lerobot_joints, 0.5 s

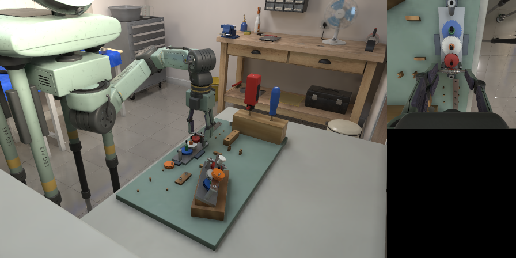R joints -102 104 67 125 -115 -100 62, 511 207 925, 0 0 -100, -100 0 0, 59. Torso joints 574. Base. Camera 941 -519 1384, -47 75 -47, 84 54 1
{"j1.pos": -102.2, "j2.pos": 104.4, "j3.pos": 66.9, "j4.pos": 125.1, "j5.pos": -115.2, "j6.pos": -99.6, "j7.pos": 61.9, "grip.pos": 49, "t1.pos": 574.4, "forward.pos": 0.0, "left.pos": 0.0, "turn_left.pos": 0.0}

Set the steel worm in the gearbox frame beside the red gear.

{"j1.pos": -102.3, "j2.pos": 103.8, "j3.pos": 67.7, "j4.pos": 125.8, "j5.pos": -114.4, "j6.pos": -99.2, "j7.pos": 61.7, "grip.pos": 40, "t1.pos": 574.4, "forward.pos": 0.0, "left.pos": 0.0, "turn_left.pos": 0.0}
